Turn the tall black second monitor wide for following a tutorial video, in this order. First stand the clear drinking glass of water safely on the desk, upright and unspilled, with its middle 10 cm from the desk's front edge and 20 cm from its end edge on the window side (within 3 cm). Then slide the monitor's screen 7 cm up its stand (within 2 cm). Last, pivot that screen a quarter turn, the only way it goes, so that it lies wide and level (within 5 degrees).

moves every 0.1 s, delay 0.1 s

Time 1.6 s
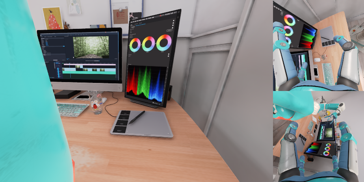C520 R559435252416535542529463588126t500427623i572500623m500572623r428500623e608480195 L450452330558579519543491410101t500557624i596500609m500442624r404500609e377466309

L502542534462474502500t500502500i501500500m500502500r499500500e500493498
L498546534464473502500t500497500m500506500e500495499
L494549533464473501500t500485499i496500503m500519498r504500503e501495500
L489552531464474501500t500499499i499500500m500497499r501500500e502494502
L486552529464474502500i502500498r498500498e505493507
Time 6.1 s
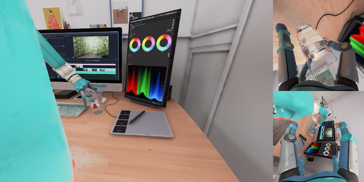C520 R559435252416535542529463588126t500427623i572500623m500572623r428500623e608479195 L437555369570572497503500600062t500540623i593500612m500464623r406500611e393458330

Lt500489497i502500499m500517495r499500499
Lt500480494i499500501m500529489r502500501
Lt500476492i496500503m500533485r504500503
L500497500i494500504r505500504
L500493500t500476492i494500504m500533485r503500502
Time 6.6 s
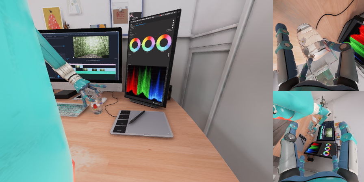C520 R559435252416535542529463588126t500427623i572500623m500572623r428500623e608479195 L437555369570572497503500600058t500537623i591500613m500466623r412500615e393458329

L500488500i494500504r502500501
L500482499i494500504e493492490
L499479499i494500503r503500502e493492490
L499479499i494500503r505500503e494492490
L500483500
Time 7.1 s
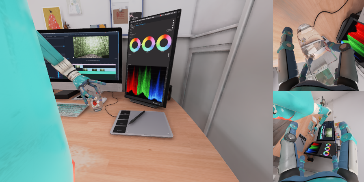C520 R559435252416535542529463588126t500427623i572500623m500572623r428500623e608479195 L437549369569572497503500600058t500537623i583500619m500466623r415500617e390455326

L499491500i495500502
hold
Lr502500501
hold
L503497498500501500500
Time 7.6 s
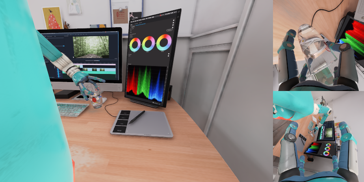C520 R559435252416535542529463588126t500427623i572500623m500572623r428500623e608479195 L437545370570572497504500600058t500537623i576500621m500466623r420500620e389454323

L509498495500504500500
L517498492500506499500
L525498489500508499500
L533498485501510500500i499500501r502500501
L539498481501512500500
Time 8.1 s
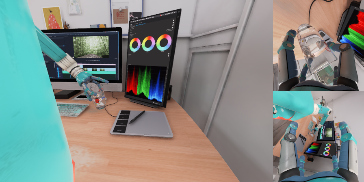C520 R559435252416535542529463588126t500427623i572500623m500572623r428500623e608479195 L445545366570571491512500599058t500537623i576500621m500466623r421500620e391454325

L542498478500513500500
L542498476500513500500
L542497474500511500500
L541497472500510500500
L539498471500510499500
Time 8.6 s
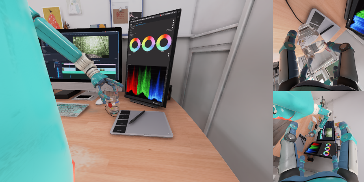C520 R559435252416535542529463588126t500427623i572500623m500572623r428500623e608479195 L467545354565572476535500594058t500537623i575500622m500466623r422500621e396456331

L539498470500509499500
L538497469500508500500
L536497468500507500500
L535497466500506499500e522504515
L535497465500505499500e527502516
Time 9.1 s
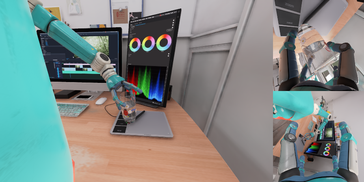C520 R559435252416535542529463588126t500427623i572500623m500572623r428500623e608479195 L489546337560572465550500587058t500537623i575500622m500466623r422500621e405460339

L534498464501504500500
L532498462500503500500
L529497463500502500500
L527497463500501500500
L524498466
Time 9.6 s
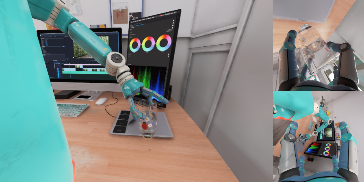C520 R559435252416535542529463588126t500427623i572500623m500572623r428500623e608480195 L507546317558572461556500583058t500537623i575500622m500466623r422500621e423461348

L519500471
L514504479500500499500
L509511486
L504515492500500500500
L501515496
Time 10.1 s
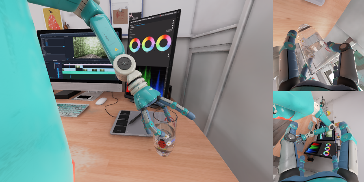C520 R559435252416535542529463588126t500427623i572500623m500572623r428500623e608480195 L517549304558571461556500583058t500537623i575500622m500466623r422500621e450454350

L500512498
L499507499
L499503500
hold
hold
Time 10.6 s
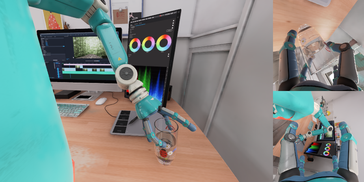C520 R559435252416535542529463588126t500427623i572500623m500572623r428500623e608480195 L518556303558571461556500583058t500537623i575500622m500466623r422500621e455459351

hold
L499501500t500487497m500520494
Lt500499500m500502500
Lt500501500m500499500
Lt500502500m500498500
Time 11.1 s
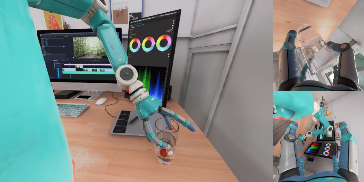C520 R559435252416535542529463588126t500427623i572500623m500572623r428500623e608480195 L518556303558571461556500583059t500538623i575500622m500465623r422500621e455459351

Lt500503500m500497500
Lt500506500i505500498m500492500r496500498
Lt500514500i512500494m500484500r489500494
L499498499t500511500i514500491m500487500r486500491
Lt500505500i513500491m500492500r488500491
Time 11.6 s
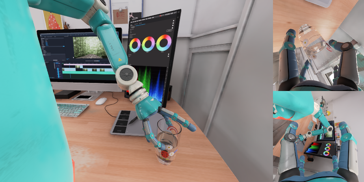C520 R559435252416535542529463588126t500427623i572500623m500572623r428500623e608480195 L518556303558572461556500583076t500546623i580500620m500457623r418500619e456459351

Lt500499500i511500492m500498500r491500493
L498495501r494500495
L494487503499500499500i504500496
L492481504498499497500
L492481504496498495500i501500499r499500499
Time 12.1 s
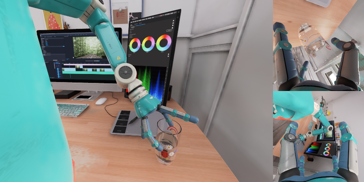C520 R560435252416535542529463588126t500427623i572500623m500572623r428500623e608480195 L517554303558571460556500583088t500551623i595500610m500449623r405500610e451458351

L493484503495497494500r498500498
L494488504496496494500
L496490503496496494500
L498491503496496495500
L498493503497496495500
